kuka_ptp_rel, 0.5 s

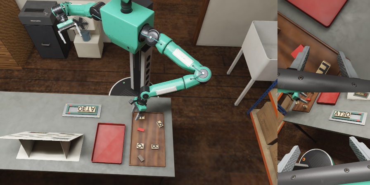R joints 2 70 26 142 -65 75 -5, 360 -252 386, 26 72 -65, 88 -46 -15, 110. L joints 40 82 -66 128 -132 53 24, 469 374 97, 45 -9 -89, -51 -84 -18, 62. Torso joints 746. Base. Camera 1016 797 1405, -45 -33 -83, -59 81 0

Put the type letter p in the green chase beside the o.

R: PTP_REL {A1 0.37, A2 0.39, A3 -0.21, A4 -0.13, A5 0.29, A6 -0.18, A7 0.09}
L: PTP_REL {A1 -4.09, A2 17.47, A3 -6.82, A4 -7.79, A5 26.24, A6 -26.31, A7 -21.67}
SET_torso({t1 -2.0})
